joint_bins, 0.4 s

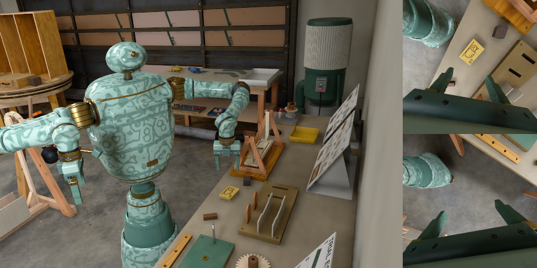R joints 110 82 -93 122 140 -123 18, 352 -384 306, 1 0 -100, 90 -43 1, 110. L joints 89 49 -97 113 112 -98 47, 419 216 164, 0 1 -100, 74 67 0, 74. Torso joints 406. Base. Camera 1302 -617 872, -72 57 -41, 64 76 -7

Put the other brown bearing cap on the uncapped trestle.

128 128 128 128 128 128 128 255 108 63 121 75 105 145 165 171 128 128 128 128
